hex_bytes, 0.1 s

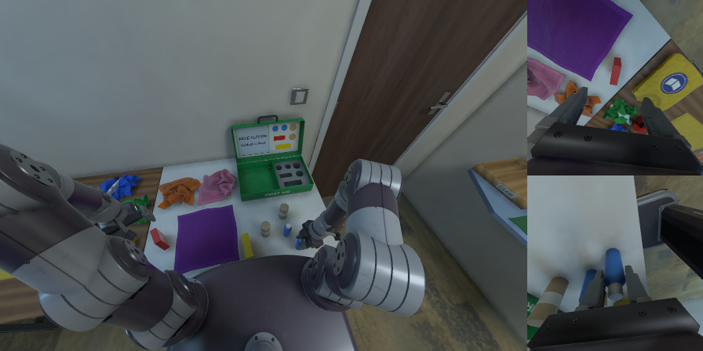R 161 771 245, -31 95 -2, 5 0 -100, 36. L -446 595 245, -11 98 14, -79 0 -61, 94. Base. Head -9 52. Camera 839, 0 78 62, 100 0 0

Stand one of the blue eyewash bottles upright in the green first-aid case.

7FE7FB805800800800A21800800800800800800000800800800800800
